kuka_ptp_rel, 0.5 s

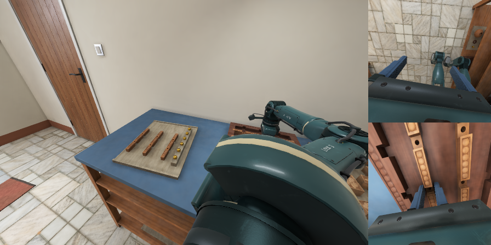R joints 99 126 -100 67 -93 86 -68, 19 -755 30, 0 1 -100, 16 -99 -1, 25. L joints 88 77 -73 137 101 -101 61, 300 280 148, 1 1 -100, 0 -100 -1, 110. Torso joints 297. Base. Head -57 30. Camera 78 -76 471, 47 -73 -50, -84 -54 0

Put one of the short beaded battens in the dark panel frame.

R: PTP_REL {A1 -5.27, A2 0.16, A3 8.64, A4 2.19, A5 1.23, A6 5.28, A7 2.24}
R: GRIP(35.7)
L: PTP_REL {A1 0.23, A2 -0.08, A3 0.17, A4 -0.10, A5 0.32, A6 -0.25, A7 0.04}
SET_torso({t1 -1.8})
